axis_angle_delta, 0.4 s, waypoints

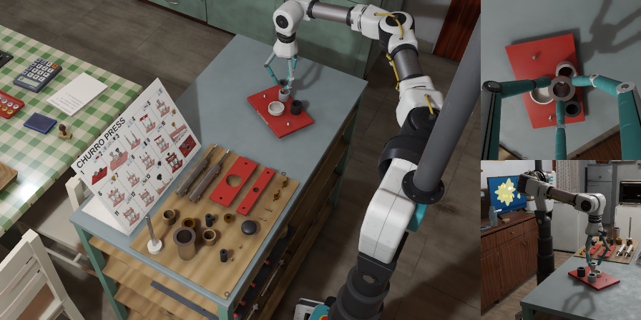R 561 -548 108, -1 0 -100, -94 -33 1, 36, tips 0 -23 199, 22 13 199, -22 12 199. Base. Camera -22 767 1461, 31 -54 -78, -87 -50 0

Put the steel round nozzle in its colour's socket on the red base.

position: 0.0 -1.3 -1.2; rotation: -0.56 -0.30 0.77 0.7; gripper: 2.2; thumb: 0.0 0.9 -0.2; index: -1.4 -0.8 -0.4; middle: 1.3 -0.8 -0.4
base: 0.0 0.0 0.0
